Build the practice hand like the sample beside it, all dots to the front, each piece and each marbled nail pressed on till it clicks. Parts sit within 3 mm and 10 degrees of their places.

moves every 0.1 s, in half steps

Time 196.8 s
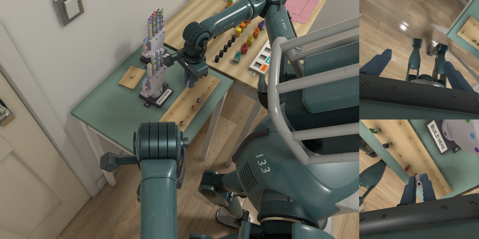C557 R517687409500600500439500580014e579634452 L495645298499600500524500597110e502603224

R463390503500474500500
R451398503500472500500
R437406504501470498500
R422418505500472500500
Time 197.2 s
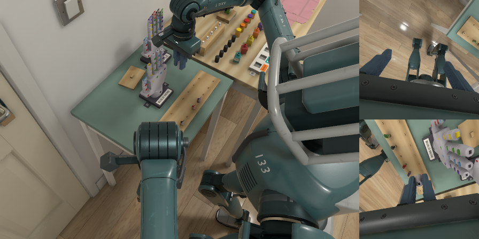C557 R506666410500600500424500565014e570625450 L495645298499600500524500597110e502603225

R413430506500476500500
R405442506502482501500e426458465
R410460507502486501500e431466463
R426482507502488501500e446480470
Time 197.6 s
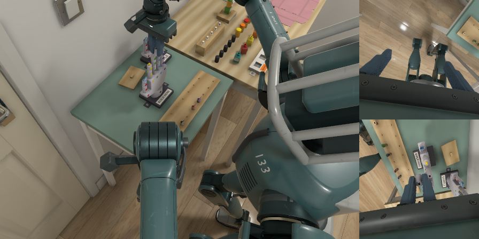C557 R488655412501600500417501555014e555617443 L495645298499600500524500597110e502603225

R452510506
R477530503
R493534500
R499520502499498502500
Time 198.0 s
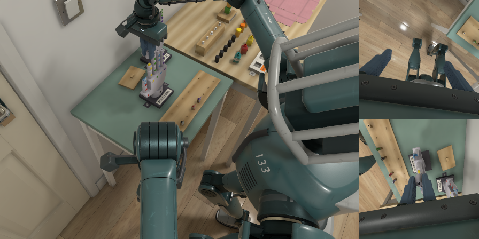C557 R483660412500600500416500554014e550618441 L495645298499600500524500597110e502603224

hold
R500500500500500500500
hold
hold
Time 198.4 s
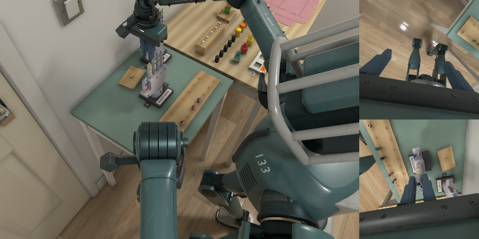C557 R483660412500600500415500553014e550618441 L495645298499600501524500597110e502603224

R502512501
R503524502
R503530502
R500528500
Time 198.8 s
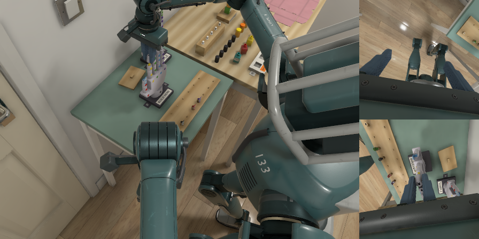C557 R483664412500600500415500553014e551620442 L495645298499600500524500597110e502603224

R500522500
R500516500
R500512500
R500514500
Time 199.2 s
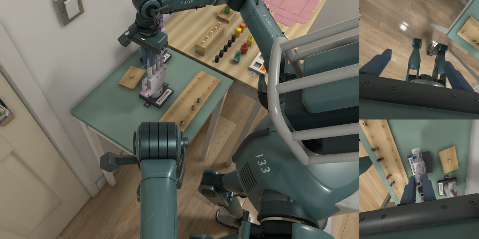C557 R483668412500600500415500553014e551621442 L495645298499600501524500597110e502603224

R500516500
R502520501
R502528501
R502534501
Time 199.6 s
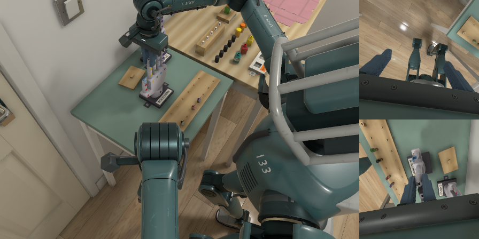C557 R483668412498600500415499553014e551622443 L495645298499600501524500597110e502603224

R502534501
R502532501
R501522503
R502512501
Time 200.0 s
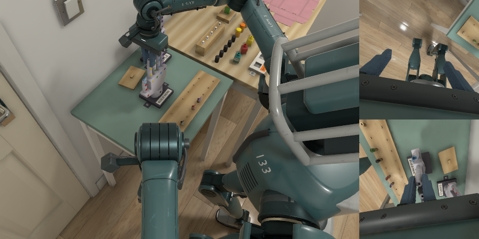C557 R483668412499600500415499553014e551622443 L495645298499600501524500597110e502603224

R502502501
R502494501
R500492500
hold
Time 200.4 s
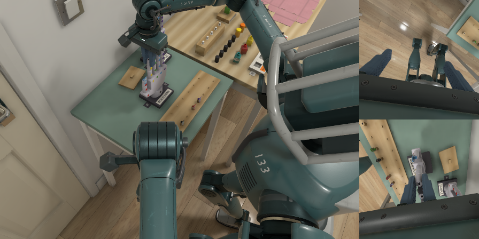C557 R483668412500600500415500553014e551622442 L495645298499600500524500597110e502603224

hold
R501492498500500500510
R501492498500500500506
hold
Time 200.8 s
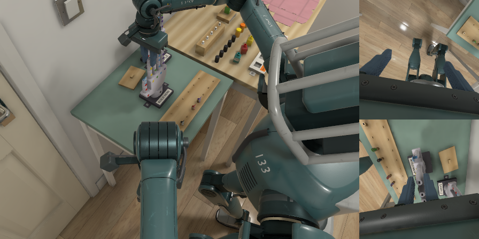C557 R483667412500600500415500553020e551622442 L495645298499600501524500597110e502603225

hold
R499496502
R500480500
R501460498e501480494
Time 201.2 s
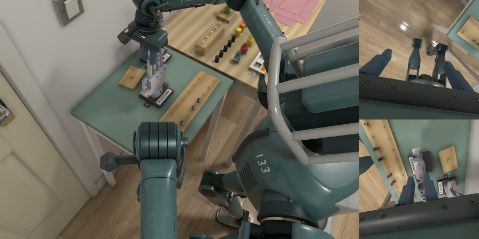C557 R483664412500600500415500553020e551621442 L495645298499600500524500597110e502603224

R503444495e501474491
R512452484e502476492
R523478465
R533514450500498500495
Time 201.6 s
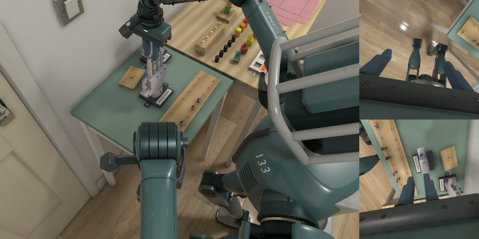C557 R487657407500600500415500553020e551616441 L495645298499600500524500597110e502603224

R540544438
R544566433500498500500
R543578435500496500500
R542582437
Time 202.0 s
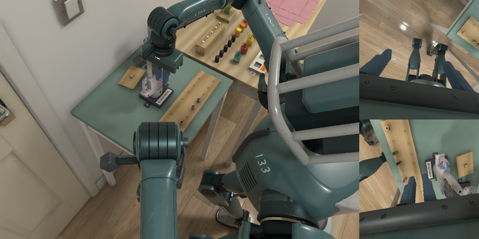C557 R495671394500600501414499551015e552620442 L495645298499600501524500597110e502603224

R541582439498496499500e488516500
R540584440
R540584440
R538586444500498500500
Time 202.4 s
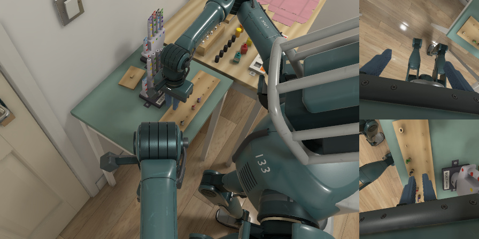C557 R504688382500600500413500550015e548624442 L495645298499600500524500597110e502603224

R534586448
R526580460497498501500e469522486
R516564477e481520493
R508540491
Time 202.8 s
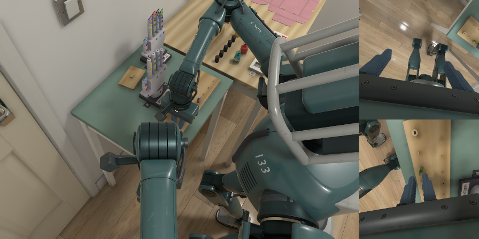C557 R508704375500600500413500549015e542629439 L495645298499600500524500597110e502603224

R502518497
hold
hold
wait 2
R500516504500502500494
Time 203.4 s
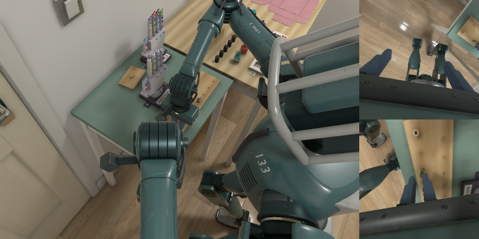C557 R508705375500600500413500549015e541630439 L495645298499600500524500597110e502603224

R499532509500504500500
R500536507
R501528503500502500500
R500520500
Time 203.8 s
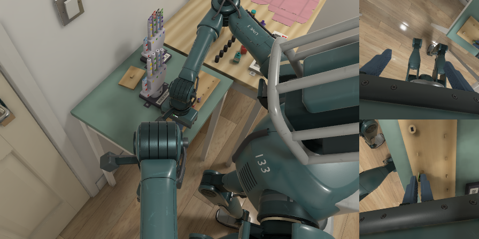C557 R509712376500600500414500551008e541633439 L495645298499600501524500597110e502603224

R500514500
R500508500
R500508500
hold
R500508500500500500492
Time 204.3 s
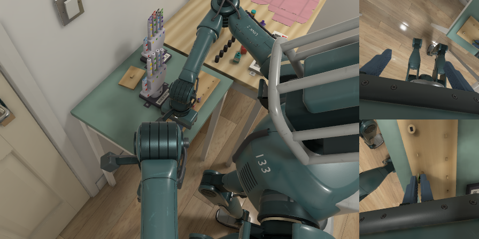C557 R508712376500600500414500551008e540634439 L495645298499600501524500597110e502603224

hold
hold
hold
R503500499
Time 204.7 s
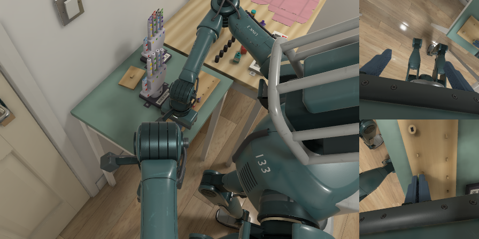C557 R508712376499600500414499551003e540634439 L495645298499600501524500597110e502603224

R503486499
R499462502
R496438507
R494426522
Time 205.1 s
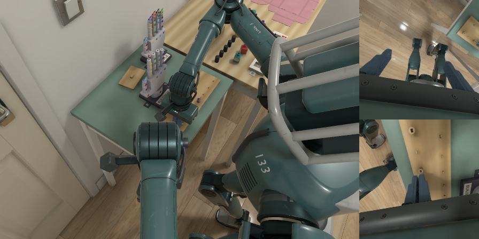C557 R508703377499600500414500551003e542631440 L495645298499600501524500597110e502603224

R489416542
R484414558501502498500e554468523
R481416568e551470516
R478418571
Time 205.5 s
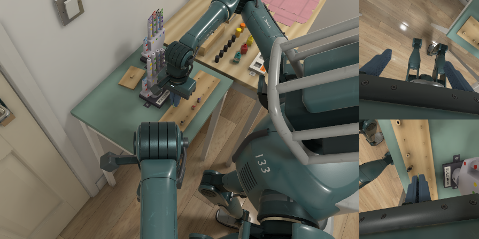C557 R505686389500600500414500551003e553625444 L495645298499600501524500597110e502603224

R478420575
R480422577
R479424578502502501500
R479426578
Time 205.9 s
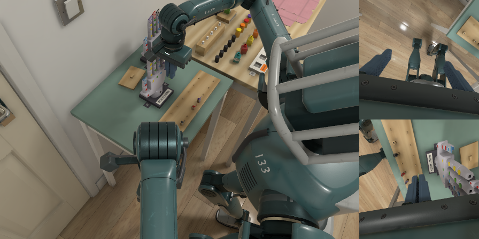C557 R500669405499600500415500552003e561623447 L495645298499600501524500597110e502603224

R476428579501502498500
R477430577501502498500
R477434577
R481450570e502486497
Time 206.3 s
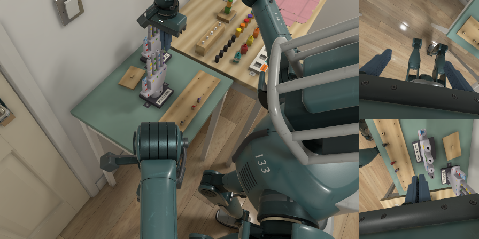C557 R496655421500600499415501553003e563621447 L495645298499600501524500597110e502603224

R485472556e502488497
R490500536
R495524516
R500530504
